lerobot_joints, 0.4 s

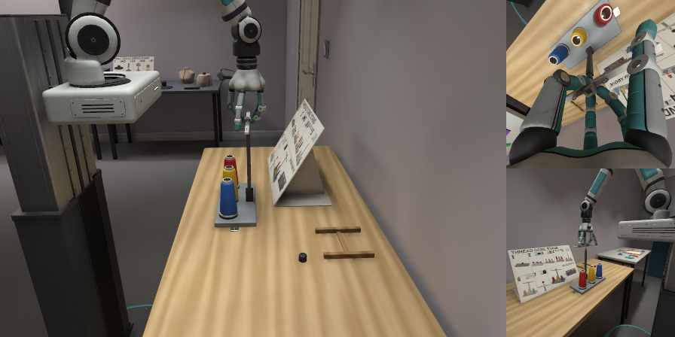R joints -20 17 130 0 33 20, 432 135 294, 0 0 -100, 100 -2 0, 18, tips 0 -17 145, 95 -31 143, 10 13 145, -10 14 145, -89 -29 145. Torso joints 850. Base. Camera 420 -960 589, 2 92 -39, 100 -3 -2
{"j1.pos": -19.7, "j2.pos": 17.0, "j3.pos": 130.0, "j4.pos": 0.4, "j5.pos": 32.8, "j6.pos": 20.3, "grip.pos": 11, "thumb_x.pos": 0.0, "thumb_y.pos": -16.9, "thumb_z.pos": 145.1, "index_x.pos": 95.1, "index_y.pos": -30.9, "index_z.pos": 143.1, "middle_x.pos": 10.4, "middle_y.pos": 13.2, "middle_z.pos": 145.3, "ring_x.pos": -9.7, "ring_y.pos": 13.6, "ring_z.pos": 144.5, "little_x.pos": -88.7, "little_y.pos": -29.1, "little_z.pos": 145.2, "t1.pos": 850.5, "forward.pos": 0.0, "left.pos": 0.0, "turn_left.pos": 0.0}

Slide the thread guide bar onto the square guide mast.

{"j1.pos": -19.9, "j2.pos": 18.2, "j3.pos": 130.1, "j4.pos": -0.1, "j5.pos": 31.0, "j6.pos": 20.6, "grip.pos": 2, "thumb_x.pos": 0.0, "thumb_y.pos": -2.8, "thumb_z.pos": 137.0, "index_x.pos": 100.4, "index_y.pos": -32.8, "index_z.pos": 139.1, "middle_x.pos": 6.2, "middle_y.pos": 2.1, "middle_z.pos": 139.3, "ring_x.pos": -5.8, "ring_y.pos": 4.4, "ring_z.pos": 139.5, "little_x.pos": -88.8, "little_y.pos": -29.2, "little_z.pos": 145.2, "t1.pos": 850.5, "forward.pos": 0.0, "left.pos": 0.0, "turn_left.pos": 0.0}
